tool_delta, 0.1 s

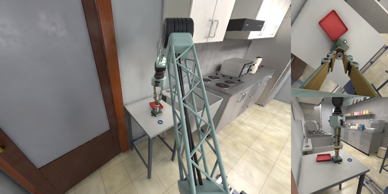R 122 598 966, 0 100 0, 90 0 -43, 26. Camera 780, 0 51 86, 100 0 0

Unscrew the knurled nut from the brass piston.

R500500497500501472495
